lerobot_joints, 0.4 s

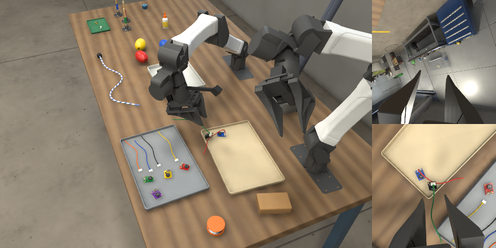R joints 40 54 39 90 71 75, 353 66 86, -24 21 -95, 59 81 4, 40. L joints 19 -26 101 78 159 27, 261 392 306, 45 83 -33, -63 56 54, 50. Camera 643 844 834, -21 -70 -68, -95 30 -2
{"right_j1.pos": 39.7, "right_j2.pos": 54.1, "right_j3.pos": 38.6, "right_j4.pos": 90.0, "right_j5.pos": 71.5, "right_j6.pos": 74.7, "right_grip.pos": 53, "left_j1.pos": 18.6, "left_j2.pos": -26.0, "left_j3.pos": 101.5, "left_j4.pos": 77.6, "left_j5.pos": 158.6, "left_j6.pos": 26.9, "left_grip.pos": 66}

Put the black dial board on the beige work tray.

{"right_j1.pos": 39.8, "right_j2.pos": 55.5, "right_j3.pos": 38.8, "right_j4.pos": 90.0, "right_j5.pos": 71.3, "right_j6.pos": 74.9, "right_grip.pos": 53, "left_j1.pos": 18.6, "left_j2.pos": -26.0, "left_j3.pos": 101.5, "left_j4.pos": 77.6, "left_j5.pos": 158.6, "left_j6.pos": 26.9, "left_grip.pos": 66}
